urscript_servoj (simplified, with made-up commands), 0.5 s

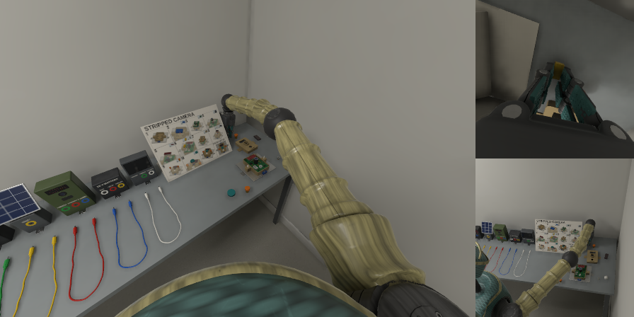R joints 94 11 56 31 126 78 -12, 1042 -177 41, -4 7 -100, 44 -89 -8, 15. Torso joints 597. Base. Head -14 42. Camera 132 -21 652, 72 -18 -67, -24 -97 0
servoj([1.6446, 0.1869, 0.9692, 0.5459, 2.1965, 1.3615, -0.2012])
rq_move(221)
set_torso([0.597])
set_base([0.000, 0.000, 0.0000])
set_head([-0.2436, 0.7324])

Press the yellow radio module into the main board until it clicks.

servoj([1.8527, 0.3571, 0.8806, 0.9493, 2.1598, 1.2850, 0.0070])
rq_move(238)
set_base([0.000, 0.000, -0.0005])
